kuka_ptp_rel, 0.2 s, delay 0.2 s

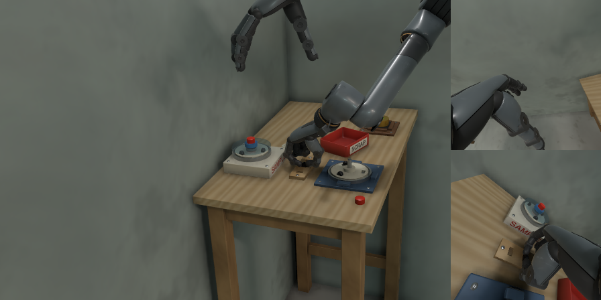R joints 18 38 -60 73 -2 -60 101, 532 -302 9, -4 -6 -100, 79 -62 1, 1, tips 17 33 107, 25 58 109, 6 44 69, -13 40 61. L joints 87 56 -91 111 54 -65 86, 620 62 395, 0 0 -100, -100 0 0, 96, tips 17 13 122, 29 -106 123, 6 -107 125, -18 -107 121. Torso joints 836. Base. Camera 687 915 612, 3 -91 -41, -100 0 -9

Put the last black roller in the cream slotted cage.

R: PTP_REL {A1 -0.33, A2 0.92, A3 1.16, A4 3.76, A5 0.68, A6 -4.82, A7 2.81}
R: GRIP(0.0)
R: SET_middle({middle_x 0.0, middle_y 0.0, middle_z -1.9})
R: SET_ring({ring_x 0.0, ring_y 1.0, ring_z -0.8})
L: PTP_REL {A1 -0.02, A2 -0.02, A3 -0.01, A4 -0.05, A5 -0.01, A6 0.04, A7 -0.02}
